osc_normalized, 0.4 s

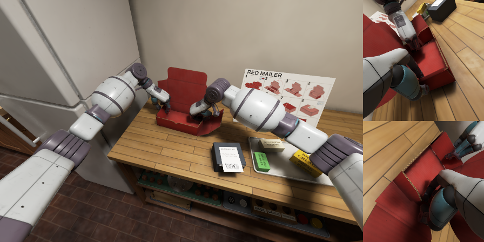R 775 -138 28, 21 -33 -92, 33 91 -25, 0, tips 25 44 133, 29 65 135, 9 56 78. L 838 90 55, 11 -2 -99, 21 98 0, 0, tips 23 -46 152, 24 -77 154, 9 -55 78. Base. Head -2 44. Camera 193 -2 594, 71 -2 -70, -3 -100 0

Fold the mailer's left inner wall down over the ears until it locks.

[0.000, 0.000, 0.000, 0.000, 0.000, 0.000, 1.00, 0.000, 0.000, 0.000, 0.000, 0.000, 0.000, 0.000, 0.000, 0.000, -0.001, -0.003, 0.000, 0.019, -0.007, -0.003, 1.00, 0.000, 0.000, 0.000, -0.004, -0.006, 0.007, 0.000, 0.000, 0.000, 0.000, 0.000, 0.000, 0.000, 0.000]
